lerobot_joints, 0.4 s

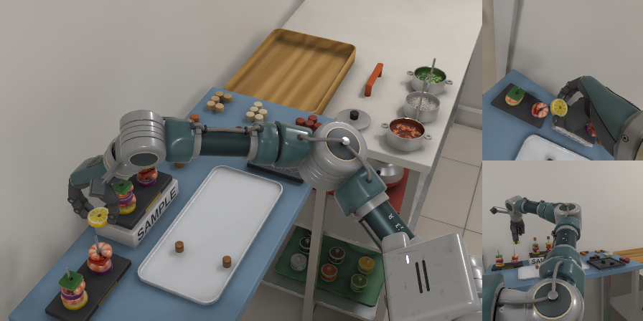R joints 120 19 -99 65 92 -73 39, 678 -15 150, 1 0 -100, 99 15 1, 36, tips 15 19 124, 24 70 126, 6 71 125, -10 42 57, -22 41 52. Torso joints 457. Base. Camera 27 513 957, 42 -64 -65, -83 -55 0
{"j1.pos": 119.6, "j2.pos": 19.1, "j3.pos": -98.6, "j4.pos": 65.2, "j5.pos": 91.7, "j6.pos": -73.2, "j7.pos": 38.9, "grip.pos": 38, "thumb_x.pos": 14.9, "thumb_y.pos": 19.3, "thumb_z.pos": 124.4, "index_x.pos": 23.9, "index_y.pos": 70.3, "index_z.pos": 125.5, "middle_x.pos": 6.1, "middle_y.pos": 71.1, "middle_z.pos": 125.0, "ring_x.pos": -10.3, "ring_y.pos": 41.8, "ring_z.pos": 57.5, "little_x.pos": -21.6, "little_y.pos": 41.0, "little_z.pos": 52.5, "t1.pos": 456.9, "forward.pos": 0.0, "left.pos": 0.0, "turn_left.pos": 0.0}

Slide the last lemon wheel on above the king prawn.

{"j1.pos": 118.7, "j2.pos": 17.9, "j3.pos": -98.8, "j4.pos": 65.7, "j5.pos": 90.7, "j6.pos": -72.4, "j7.pos": 40.8, "grip.pos": 22, "thumb_x.pos": 15.9, "thumb_y.pos": 26.4, "thumb_z.pos": 123.5, "index_x.pos": 23.2, "index_y.pos": 67.2, "index_z.pos": 125.0, "middle_x.pos": 6.0, "middle_y.pos": 68.1, "middle_z.pos": 124.3, "ring_x.pos": -10.6, "ring_y.pos": 41.6, "ring_z.pos": 57.5, "little_x.pos": -20.7, "little_y.pos": 40.0, "little_z.pos": 53.4, "t1.pos": 456.9, "forward.pos": 0.0, "left.pos": 0.0, "turn_left.pos": 0.0}
